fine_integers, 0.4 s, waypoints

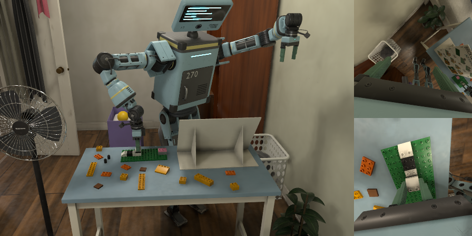R 148 -501 52, 0 0 -100, -83 56 0, 31. L 530 281 513, 0 0 -100, 0 -100 0, 110. Base. Camera 1421 -1270 828, -71 59 -38, 64 77 0
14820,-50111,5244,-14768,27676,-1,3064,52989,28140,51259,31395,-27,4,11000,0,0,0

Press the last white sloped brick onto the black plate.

14821,-50108,4569,-14781,27665,-2,40,52997,28131,51250,31396,-27,2,11000,-9,6,1
